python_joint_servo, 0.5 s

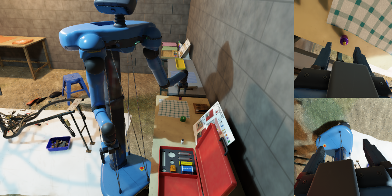R joints 18 -20 127 0 -106 2, 299 -285 95, 0 0 -100, -34 -94 0, 94. L joints 96 25 71 0 -96 -127, 32 717 75, 0 0 -100, -52 -85 1, 56. Torso joints 801. Base. Camera 1003 -642 980, -64 58 -51, 66 75 2
right.servo_j([0.313, -0.356, 2.221, 0.002, -1.857, 0.035])
right.gripper.move(0.094)
left.servo_j([1.675, 0.432, 1.246, 0.000, -1.681, -2.223])
left.gripper.move(0.056)
torso.move(0.801)
base.move(0.000, 0.000, 0.000)

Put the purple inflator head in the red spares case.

left.servo_j([1.675, 0.419, 1.150, 0.005, -1.566, -2.223])
left.gripper.move(0.046)
